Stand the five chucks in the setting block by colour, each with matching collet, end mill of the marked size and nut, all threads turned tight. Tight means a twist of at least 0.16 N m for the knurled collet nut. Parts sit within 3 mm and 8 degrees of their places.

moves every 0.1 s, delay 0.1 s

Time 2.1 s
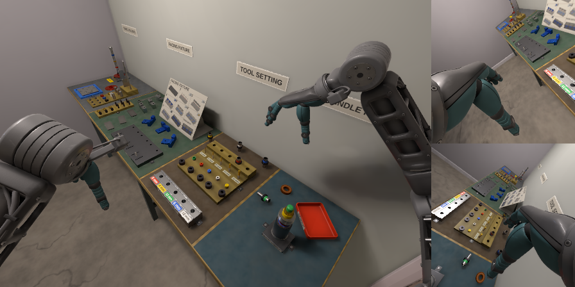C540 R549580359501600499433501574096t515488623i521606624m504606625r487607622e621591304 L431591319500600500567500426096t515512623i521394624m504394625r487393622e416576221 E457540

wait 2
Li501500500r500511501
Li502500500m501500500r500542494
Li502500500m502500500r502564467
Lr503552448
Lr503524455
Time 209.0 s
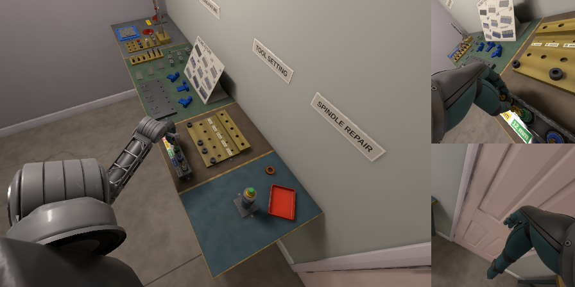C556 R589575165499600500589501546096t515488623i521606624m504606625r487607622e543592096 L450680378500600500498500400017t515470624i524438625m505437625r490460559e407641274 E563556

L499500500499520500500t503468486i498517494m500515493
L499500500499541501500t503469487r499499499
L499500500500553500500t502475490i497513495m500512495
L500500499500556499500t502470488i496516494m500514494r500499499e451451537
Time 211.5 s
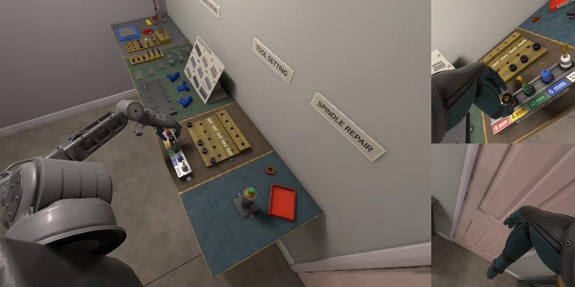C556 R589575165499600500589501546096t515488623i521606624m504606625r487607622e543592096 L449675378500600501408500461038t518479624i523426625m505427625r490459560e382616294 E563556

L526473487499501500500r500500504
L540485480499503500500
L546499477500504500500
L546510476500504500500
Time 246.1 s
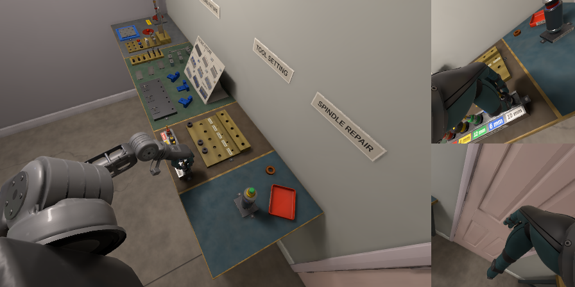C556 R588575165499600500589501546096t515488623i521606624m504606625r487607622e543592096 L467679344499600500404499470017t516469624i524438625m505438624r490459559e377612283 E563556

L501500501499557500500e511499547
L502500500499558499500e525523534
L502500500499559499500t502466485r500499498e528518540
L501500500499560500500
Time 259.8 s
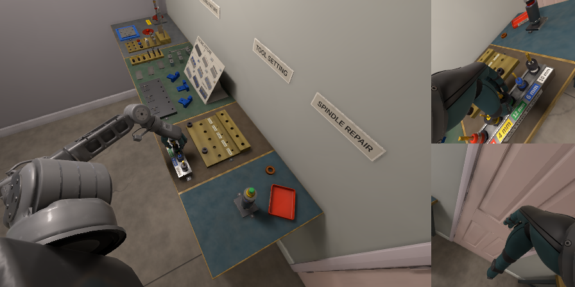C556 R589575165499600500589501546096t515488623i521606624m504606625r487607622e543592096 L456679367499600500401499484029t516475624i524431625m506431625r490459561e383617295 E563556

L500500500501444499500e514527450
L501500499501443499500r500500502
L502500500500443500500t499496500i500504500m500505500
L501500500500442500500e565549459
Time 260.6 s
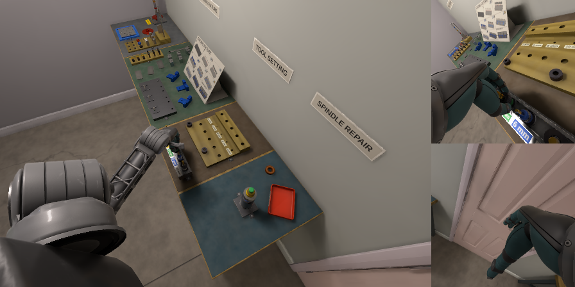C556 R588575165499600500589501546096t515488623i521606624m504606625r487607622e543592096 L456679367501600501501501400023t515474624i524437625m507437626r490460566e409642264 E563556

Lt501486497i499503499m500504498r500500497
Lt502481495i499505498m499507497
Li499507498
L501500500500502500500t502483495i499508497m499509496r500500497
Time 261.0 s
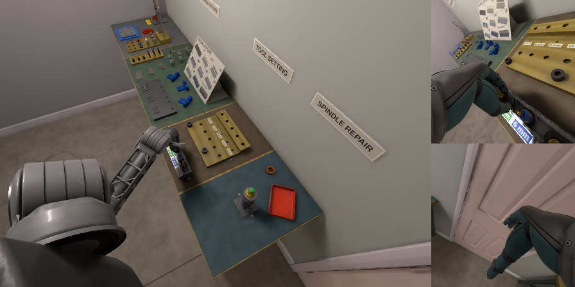C556 R589575165499600500589501546096t515488623i521606624m504606625r487607622e543592096 L456679367500600500501500400019t515471624i524436625m506438625r490460563e409642264 E563556

L501500500500520500500
L501500501500541500500m500508497r500500497
L499500501500554500500t502486496i499506498m500506498r500499497
L500500501499556500500t502487497i499506499
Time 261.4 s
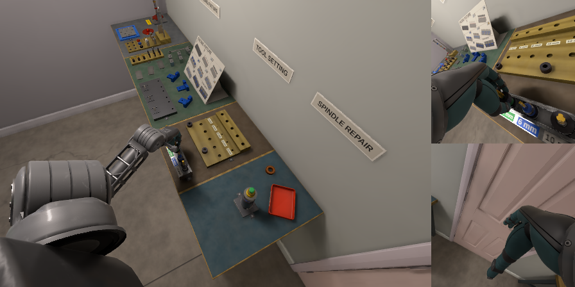C556 R589575165499600500589501546096t515488623i521606624m504606625r487607622e543592096 L456679367500600500456500410018t514471624i524436625m506439625r490459560e393631271 E563556

L501499500499555500500t502485496i499507498r500499497
L501499501500553499500t502483495i499508498m500507497e470452553
L501500500500553499500r500499498e488467548
L501500501500553499500i498509497e506491539
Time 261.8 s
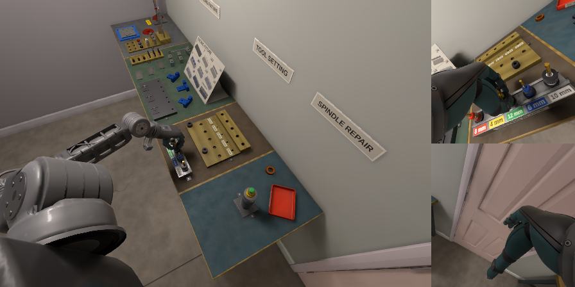C556 R589575165499600500589501546096t515488623i521606624m504606625r487607622e543592096 L456679367499600500407499463018t515470624i524436625m505439625r490458557e379612292 E563556

L501500500499554500500r500498499e516502538
L502500499499555499500
L501499500500557500500
L501500500500558500500
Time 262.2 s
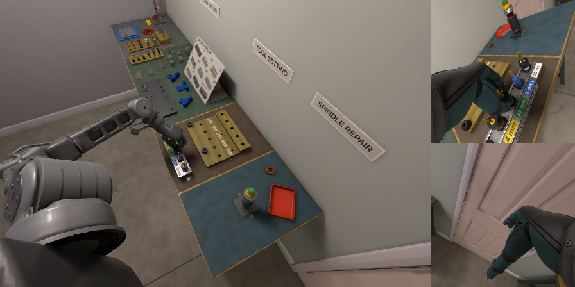C556 R589575165499600500589501546096t515488623i521606624m504606625r487607622e543592096 L456679367500600500407500538018t515470624i524436625m505439625r490456556e385612309 E563556

L501499500500553500500t500491498i499505499m500504499
L500499500500540500500t500499500i500501500m500501500
L499500499500521500500t500502500i500498500m500498500
L499500499500498500500t500504500i500496500m500496500
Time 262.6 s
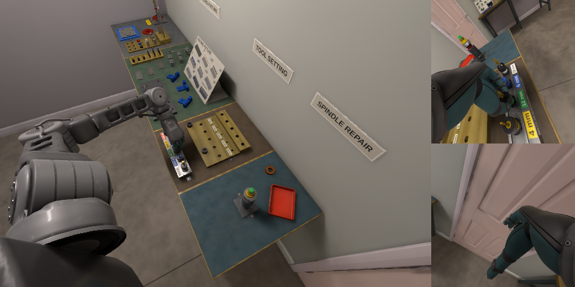C556 R589575165499600500589501546096t515488623i521606624m504606625r487607622e543592096 L456679367500600500441500581020t515472624i524435625m505438625r490456556e392608321 E563556

L499500499500477500500e488505483
L499501499500458500500i500498500
L500501499500447500500m500497500r500502503
L500500499500442500500r500503506
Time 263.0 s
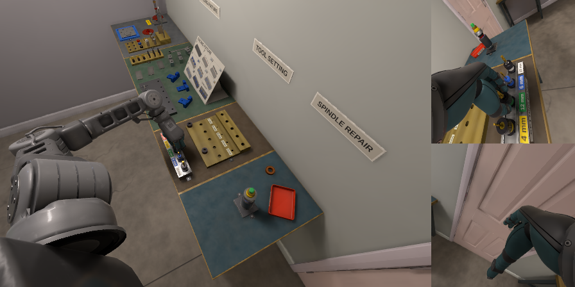C556 R589575165499600500589501546096t515488623i521606624m504606625r487607622e543592096 L456679367500600500411500545027t515475624i524432625m505434625r490457556e386611311 E563556

L500500500500442500500m501497500r500503506e487522442
L500500501500442500500r500501506e494523442
L501501500500443500500r500500505
L501500500501444500500e507523450
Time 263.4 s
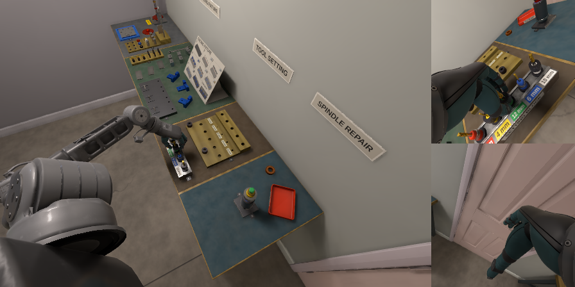C556 R589575165499600500589501546096t515488623i521606624m504606625r487607622e543592096 L456679367499600499406499467029t515475624i524432625m506431625r490460564e383619289 E563556

L500500500501445499500i500499500
L501500499500447499500
L501500500500448500500t500495500i500505500m500505500
L501500501500446501500i500505500e556542466
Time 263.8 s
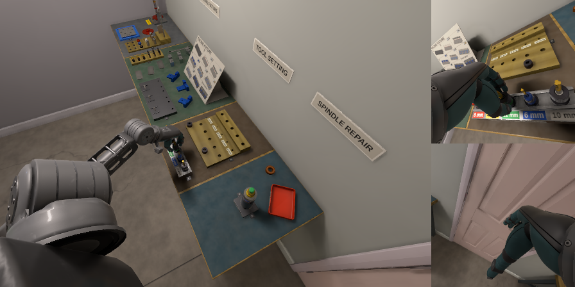C556 R589575165499600500589501546096t515488623i521606624m504606625r487607622e543592096 L456679367500600500453500412028t515474624i524432625m506432625r490459566e394633271 E563556

L501501499500447500500i500505500m500505500e550533480
L501500499500464500500t501501500i500505500m500505500
Li500505500m500501500e510506501
L500500500t501499500i500501500
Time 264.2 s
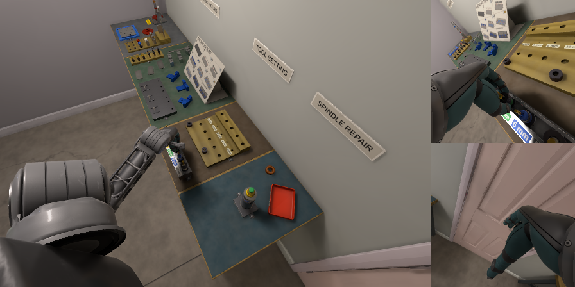C556 R589575165499600500589501546096t515488623i521606624m504606625r487607622e543592096 L456678367501600500501500400022t515474625i524438626m506437626r490459566e408641265 E563556

Lt501490498i499502499m500503499
Lt501484496i499504498m500506497r500500497
Lt501486496i499505498
Li499506498m499507497
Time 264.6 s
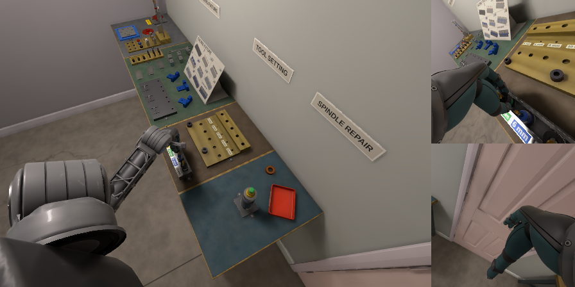C556 R589575165499600500589501546096t515488623i521606624m504606625r487607622e543592096 L456679367500600500501500400019t515471624i524437625m507437625r490459563e407641266 E563556

Li499507498r500500497
L499500501
Lt501487497r500500497
Lr500499497
L500500500t500486496
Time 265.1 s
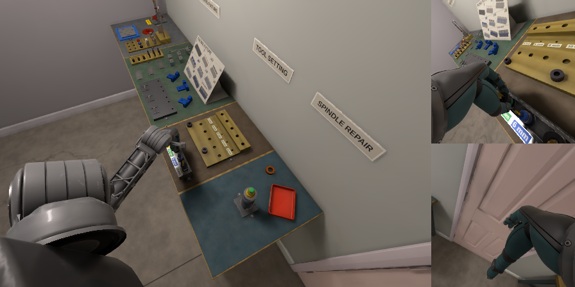C556 R589575165499600500589501546096t515488623i521606624m504606625r487607622e543592096 L456679367500600500501500400019t515471624i524438625m506438625r490459560e407641266 E563556

Lt500485496r500499497
L500500500500512500500i499507498m500507498
L500500500500533500500r500499498
L499500500500549501500t501484496
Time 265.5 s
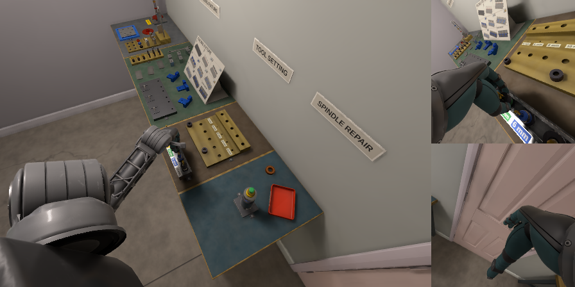C556 R589575165499600500589501546096t515488623i521606624m504606625r487607622e543592096 L456679367500600500496500400018t514471624i524438625m506437625r490458557e406640266 E563556

L499500500500554500500t501483495i498508498m500508497r500499499
L500500500500554499500
L500500500500552499500
L500500500500551499500i499509497e479454551
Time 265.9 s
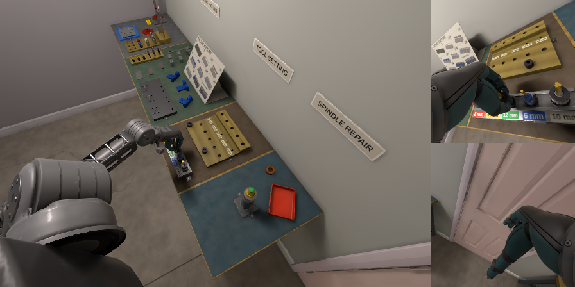C556 R589575165499600500589501546096t515488623i521606624m504606625r487607622e543592096 L456679367499600500426499433018t514471624i523438626m506437625r490457556e379615285 E563556

L500500501499550500500e497478542
L500500501499551500500e514507530
L500500500500553499500e521515531
L500500500500556499500
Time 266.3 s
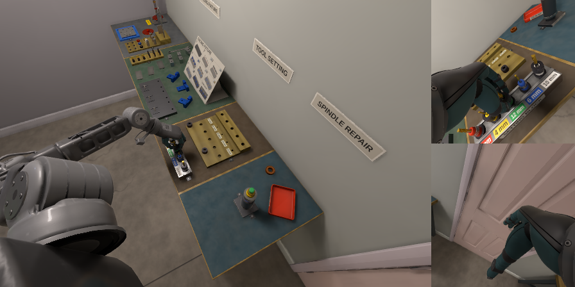C556 R589575165499600500589501546096t515488623i521606624m504606625r487607622e543592096 L456679367499600500400499495018t514471624i524438625m506437625r490457556e382613300 E563556

L500500500499558500500
L500500501499558500500t501485496i499507498
L500499500499549500500t500493498i499503499m500503499
L500499500500536500500t500501500i500499500m500499500
